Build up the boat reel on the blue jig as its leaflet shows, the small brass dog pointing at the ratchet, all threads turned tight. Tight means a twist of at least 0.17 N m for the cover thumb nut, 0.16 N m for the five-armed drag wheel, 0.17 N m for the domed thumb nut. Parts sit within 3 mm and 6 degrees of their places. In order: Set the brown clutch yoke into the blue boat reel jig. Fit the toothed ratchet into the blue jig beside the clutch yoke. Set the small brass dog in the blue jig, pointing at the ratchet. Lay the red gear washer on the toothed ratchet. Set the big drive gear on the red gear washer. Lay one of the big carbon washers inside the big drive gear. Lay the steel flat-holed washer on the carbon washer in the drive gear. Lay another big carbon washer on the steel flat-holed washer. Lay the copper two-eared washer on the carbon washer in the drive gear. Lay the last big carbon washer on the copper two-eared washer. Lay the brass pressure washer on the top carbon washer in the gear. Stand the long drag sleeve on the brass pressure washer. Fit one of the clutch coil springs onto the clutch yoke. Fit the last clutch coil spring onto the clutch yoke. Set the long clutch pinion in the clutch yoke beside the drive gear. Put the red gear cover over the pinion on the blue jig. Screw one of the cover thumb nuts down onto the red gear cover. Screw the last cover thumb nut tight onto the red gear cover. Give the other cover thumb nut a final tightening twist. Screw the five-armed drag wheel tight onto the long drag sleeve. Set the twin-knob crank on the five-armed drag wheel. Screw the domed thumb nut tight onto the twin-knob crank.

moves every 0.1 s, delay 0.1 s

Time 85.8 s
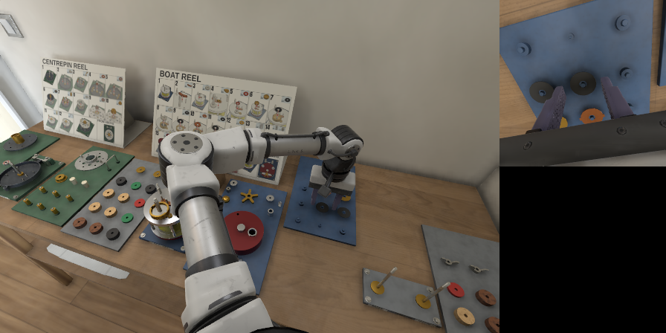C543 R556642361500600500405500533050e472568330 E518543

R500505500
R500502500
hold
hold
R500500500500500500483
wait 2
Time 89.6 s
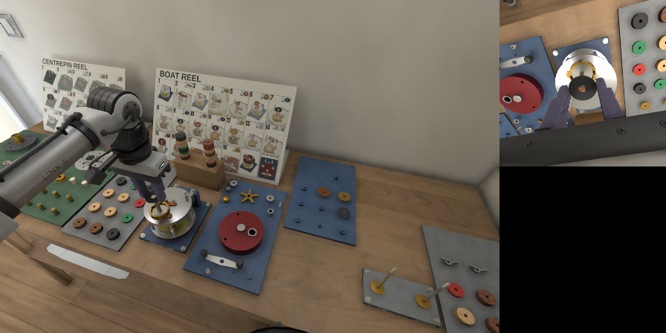C543 R443607342500600500405500532037e417559257 E518543

hold
R501503500
R501506500
R500508500
R500508500
R500507500
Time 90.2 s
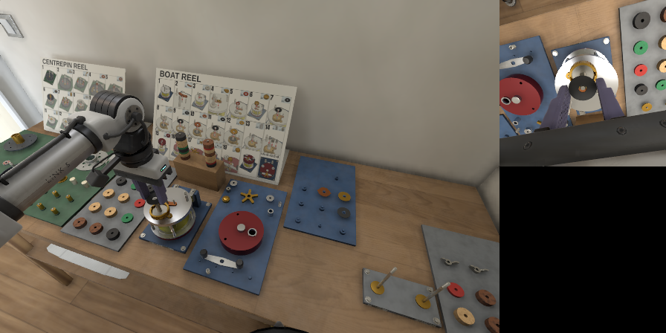C543 R444610342500600500405500532037e416560257 E518543

R500508500
R500512500
R500516500
R500516500
R500512500e499504498
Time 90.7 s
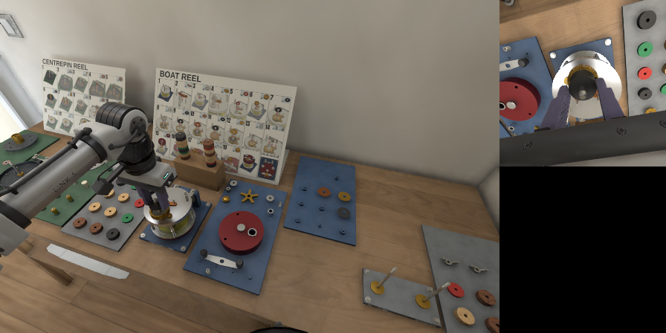C543 R444616342500600500405500532037e416563257 E518543

R500507500e500499499
Re500499499
R500500500
hold
R500500500500500500510
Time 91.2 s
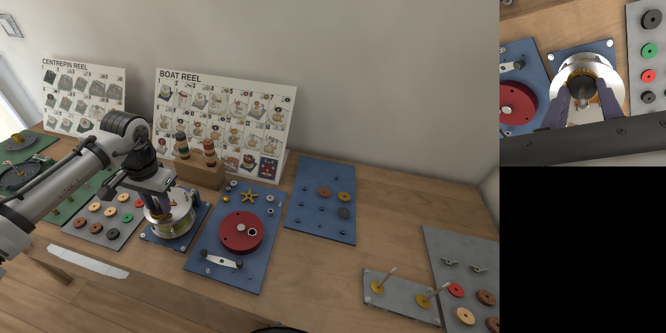C543 R444619342500600500405500532037e416564256 E518543

R500500500500500500506
hold
hold
hold
hold
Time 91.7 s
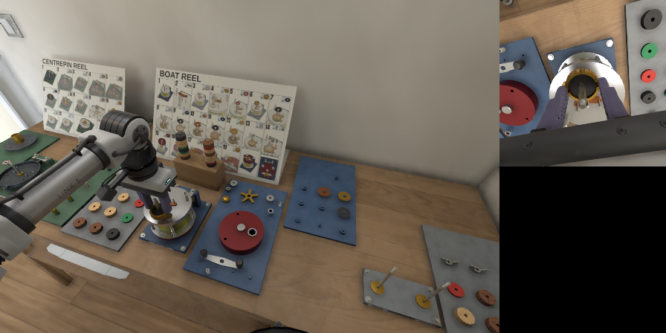C543 R444619342500600500405500532043e416564257 E518543

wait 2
R500493500500500500507
R500485500
R500475500
R501470500
R505476502e503485504
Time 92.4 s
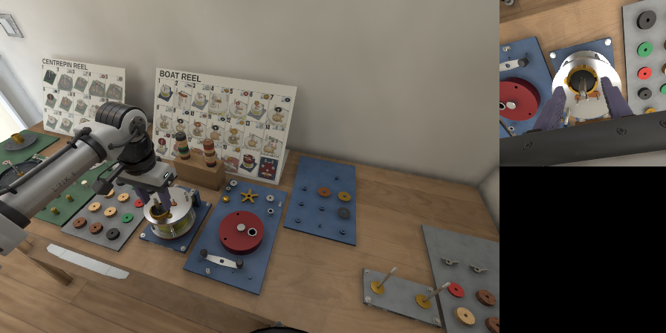C543 R444613342500600500405500532050e416562257 E518543

R513486504500501500500
R527495508500502500500
R540501512500503500500
R549504516500505500500e508496534
R555506517500507500500e510496538
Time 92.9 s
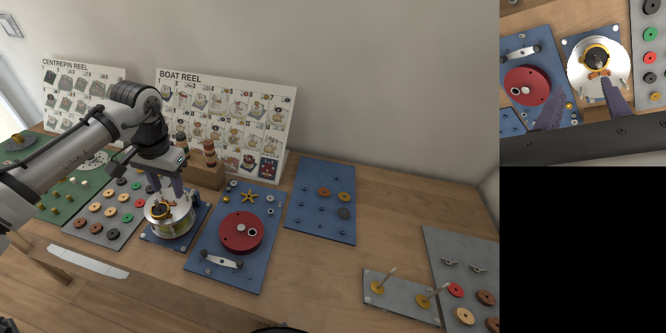C543 R455606346500600500406500535050e418557264 E518543

R557507517500509500500e513499542
R557508517500511500500e516501544
R556509518500512500500e519503545
R556510518501511499500e522502544
R556511517500511499500e525502543
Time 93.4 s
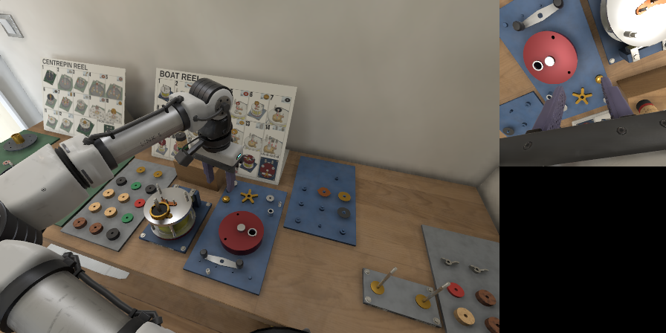C543 R485610355499600500414499551050e426557287 E518543

R555511517500511500500e528505543
R555513517500511500500e531507542
R555513517501511500500e534507540
R555514516501512500500e537507538
R555515517500512499500e540508536
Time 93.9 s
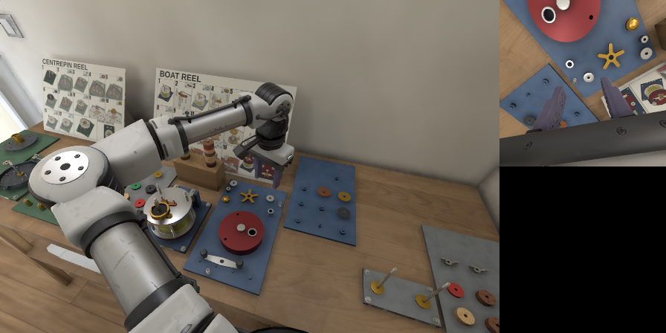C543 R515617364499600500426500568050e443559310 E518543

R555517517500511499500e542510533
R554519516501511500500e544511530
R553521516501510500500e545513527
R551523516500509499500e544515523
R544527514500506499500e540515518
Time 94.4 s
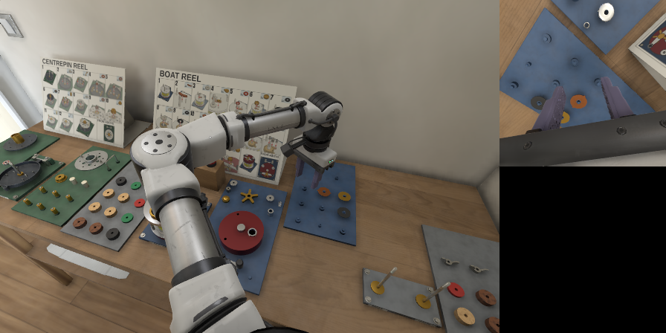C543 R545626372499600500442500582050e466564328 E518543

R535529511501503500500
R521524507501502500500
R509517504
R502509502
hold
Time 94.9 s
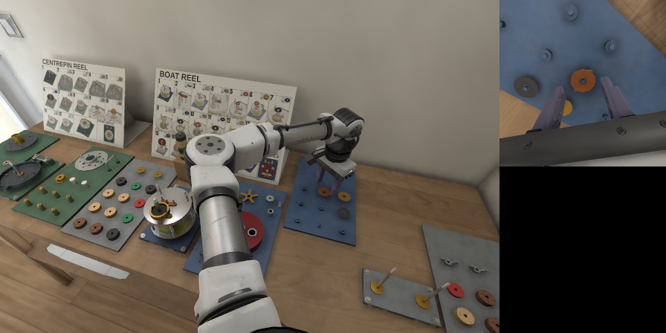C543 R561639377499600500448500585050e482572334 E518543

hold
hold
R499504500
R499509499
R499511499
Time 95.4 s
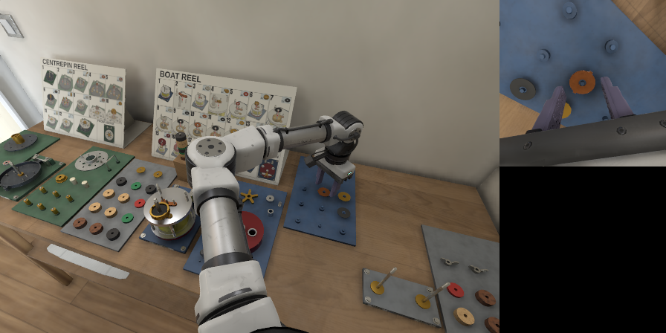C543 R561641377500600500448500585050e482573334 E518543

R499510500
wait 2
R500500500
hold
R500500500500500500483
hold
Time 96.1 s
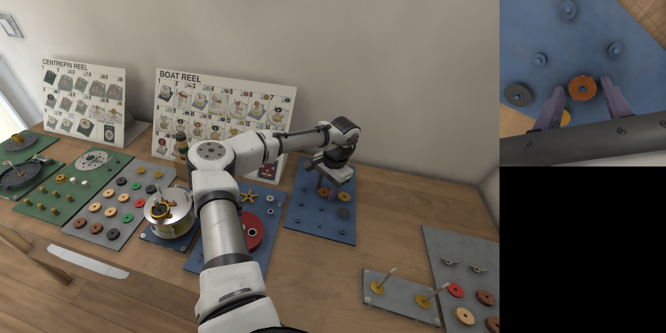C543 R561645377500600500448500585050e482575334 E518543

hold
hold
hold
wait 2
R500495500
R499489500
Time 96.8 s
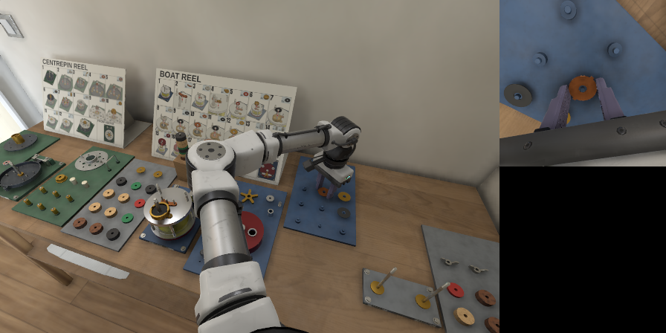C543 R561645377500600500448500585037e482575334 E518543

R496479499e495486498
R490471497
R476466492
R463465488
R455468486e458481480
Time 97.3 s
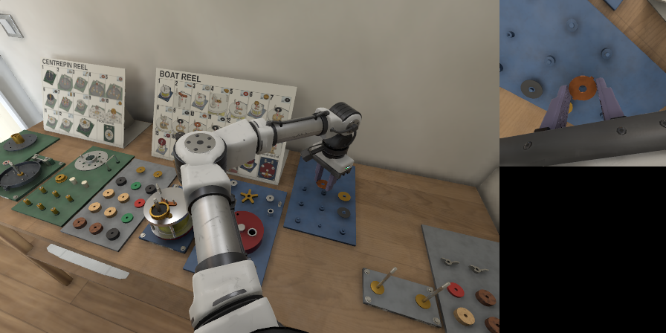C543 R555632375500600501448499585037e476568332 E518543

R450473485e456483476
R448478484e456487473
R447480484e457490470
R446482484e459491467
R446483484e461494465
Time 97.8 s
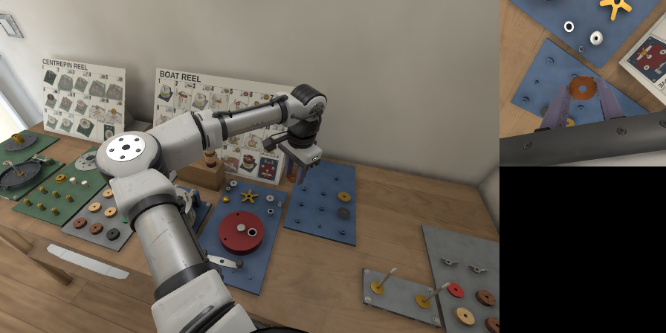C543 R529618367500600501448499585037e452560318 E518543

R446485483e464494463
R445487483e466496461
R445487483499501500500e469496459
R445488483
R445490483
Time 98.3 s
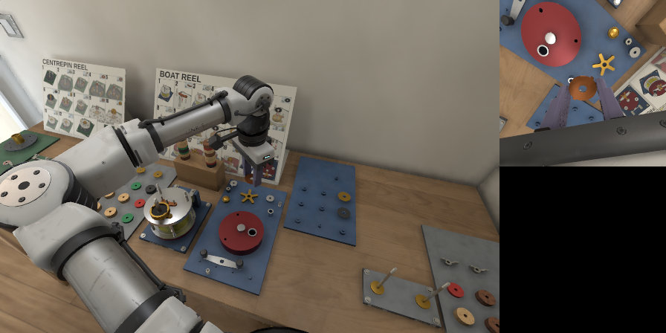C543 R499610359500600500448500586037e432558298 E518543

R445491483e478501458
R444492483e481500457
R444493483e484501458
R444495483e487504461
R445497484e489505462
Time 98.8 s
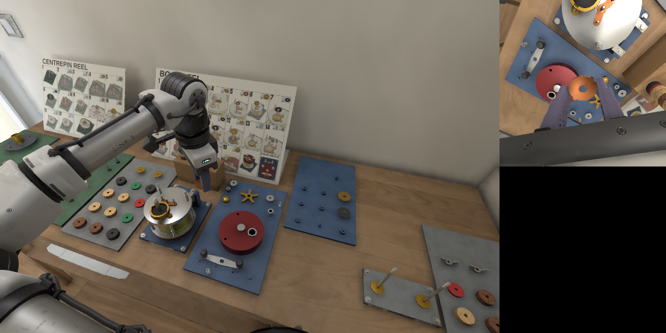C543 R469605350501600500449500586037e420559274 E518543

R451501485e492506468
R459504487e494506473
R472507492
R485508496
R495506498
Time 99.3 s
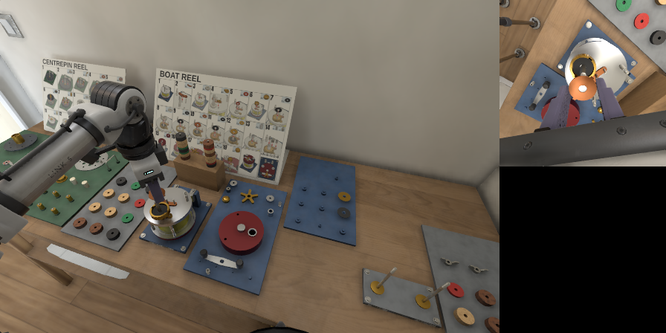C543 R445606343500600500449500586037e416562258 E518543

hold
hold
hold
R500503501
R501506501501501500500
R501508500
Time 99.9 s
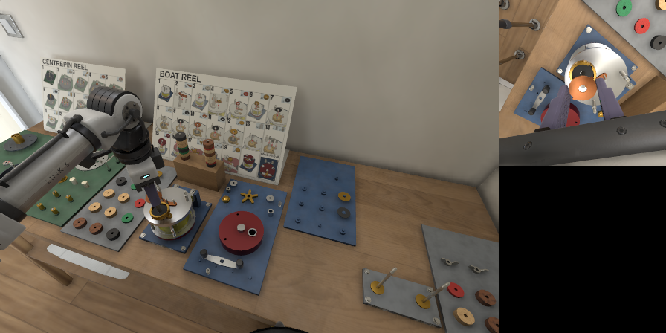C543 R444608342500600500449500586037e416563258 E518543

R500508500500500500500
R500507500
R500508500
R500512500
R500516500
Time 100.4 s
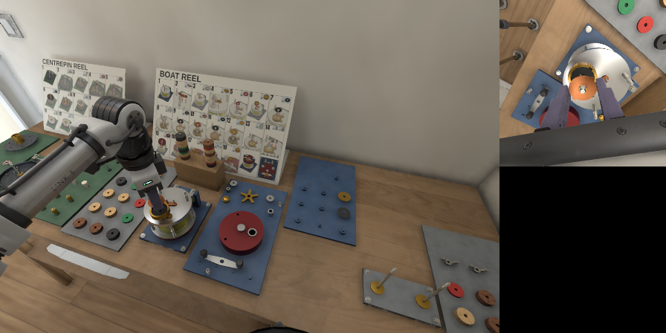C543 R444612342500600500449500586037e416566257 E518543

R500516500e499506498
R500513500e500503500
R500507500
hold
hold
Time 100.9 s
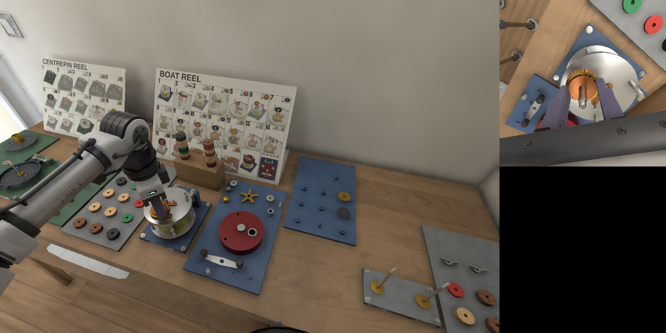C543 R444619342500600500449500586037e415569257 E518543

hold
R500500500500500500510
R500500500500500500506
hold
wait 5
R502495500500500500507
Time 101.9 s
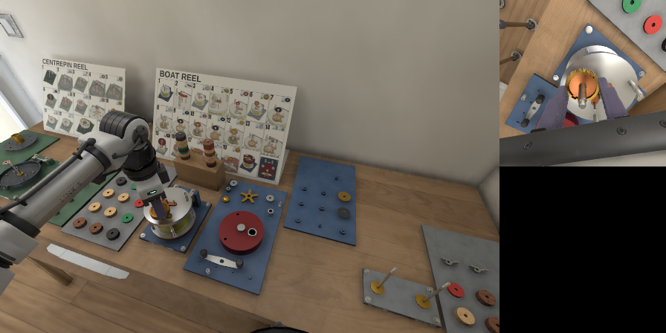C543 R444619342500600500449500586043e415569257 E518543

R506489501
R519484502
R533483504
R546486506e505487523
R554492507500499500500e508488531
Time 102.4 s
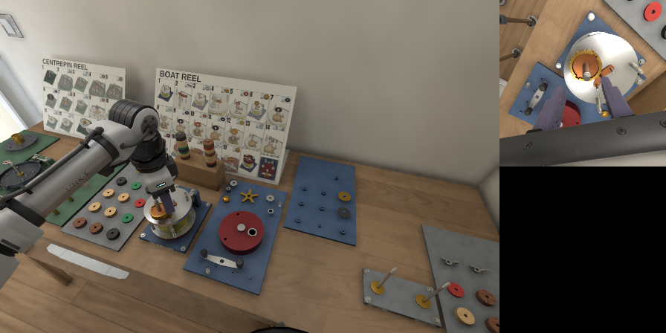C543 R452613343500600501449500586050e416566261 E518543

R557496507e510491535
R558499507500498500500e512494538
R558502507e515494540
R558504507500499499500e518494541
R558505507500499499500e521495542
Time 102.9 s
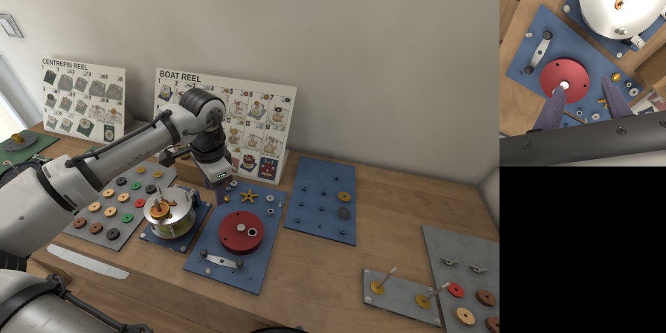C543 R482611347499600500447499585050e422561280 E518543

R558506507500498500500e525496544
R557508507e528499544
R557509508500499500500e530499542
R557510508500499499500e534500541
R557511507500498499500e537502539
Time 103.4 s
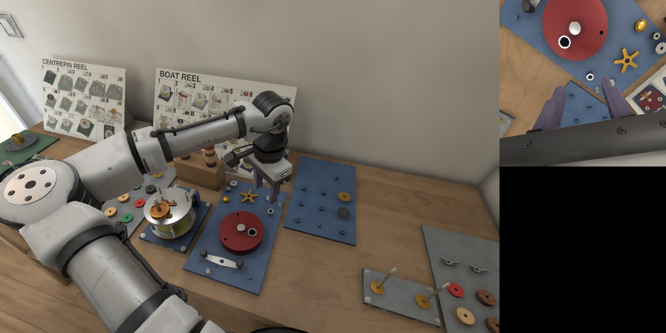C543 R514615350499600500445500583050e437559303 E518543

R557513506e540503537
R557514507e543504535
R555516507501499500500
R554519506501498500500
R554522506
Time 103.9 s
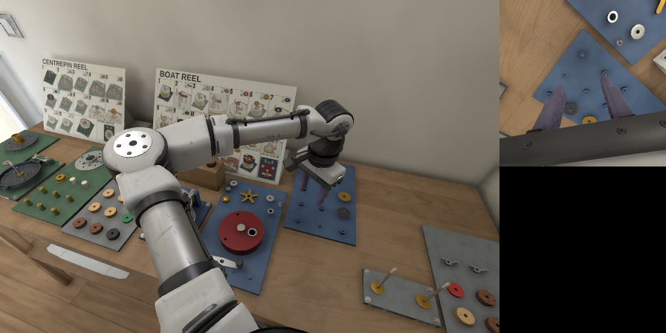C543 R544622354499600500443500582050e459561323 E518543

R551525506500499499500e544514521
R542527505e537512515
R532527504
R519522503
R508516502
